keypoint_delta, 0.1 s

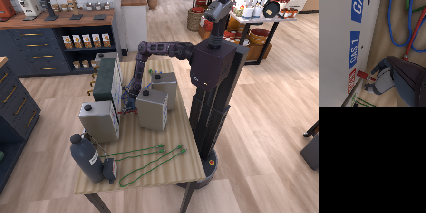R -255 898 830, -40 15 -90, -2 99 17, 18, tips 13 18 105, 13 60 105, 6 37 63, -8 34 54, -18 33 49. Base. Camera 1830, 0 71 70, 100 0 0

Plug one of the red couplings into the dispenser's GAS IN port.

R504499507499505500500496499t500501500i500499500m500500500r500500501l500500503 B500500500
